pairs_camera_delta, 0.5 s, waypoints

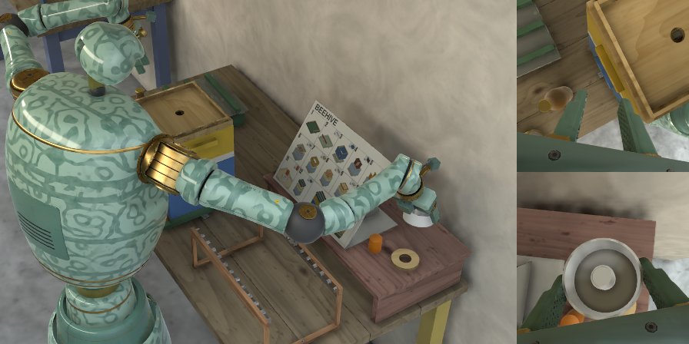R 410 100 2096, 34 47 82, 76 37 -53, 79. L -335 -309 2387, 34 76 56, -15 63 -76, 37. Base. Camera 1664, 0 -77 -64

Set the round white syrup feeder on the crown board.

R: position x=-20 y=-102 z=-68 rotation rx=+0.4 ry=-0.7 rz=-0.6 grip=-6 | L: position x=+0 y=+0 z=+0 | base forward=+0 left=+0 turn_left=+0.0
